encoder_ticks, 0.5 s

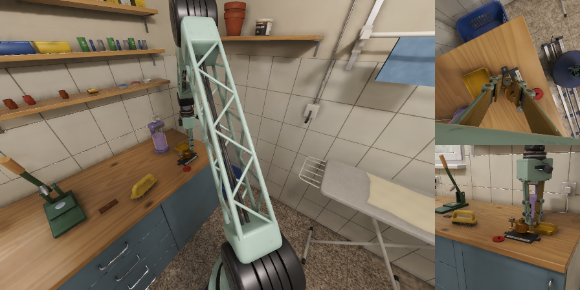R joints 30 41 97 0 42 -89, 726 -407 100, 0 0 -100, -85 52 0, 33. Torso joints 147. Base. Camera 35 142 713, 51 -63 -58, -78 -63 0
2393,2512,3156,2049,2523,1035,33,147,0,0,2048

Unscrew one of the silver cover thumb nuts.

2393,2515,3150,2047,2532,1570,33,147,0,0,2048
